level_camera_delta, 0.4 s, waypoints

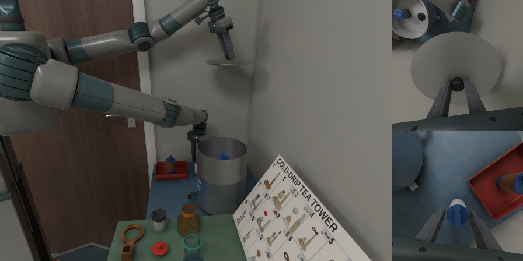R 15 642 1094, 0 100 0, -78 0 63, 59. L 153 100 1114, 36 92 16, -42 0 91, 29. Base. Camera 659, 0 39 92, 100 0 0

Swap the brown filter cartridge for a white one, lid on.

R501510499500500500500 L500499500500500500472 B500500500
